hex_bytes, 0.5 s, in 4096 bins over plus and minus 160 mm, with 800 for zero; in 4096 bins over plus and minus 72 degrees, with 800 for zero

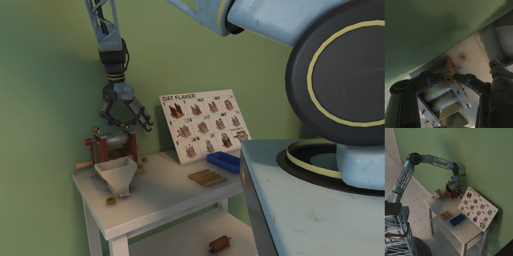R -276 191 954, -1 98 20, 100 1 0, 16, tips 0 -21 157, 30 100 175, 0 18 159, -30 102 174. Base. Camera 1155, -1 22 98, 100 4 0

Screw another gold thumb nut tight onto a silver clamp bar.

7FD80F8007A980797CFD7800800800800800800800800800800800800800800800
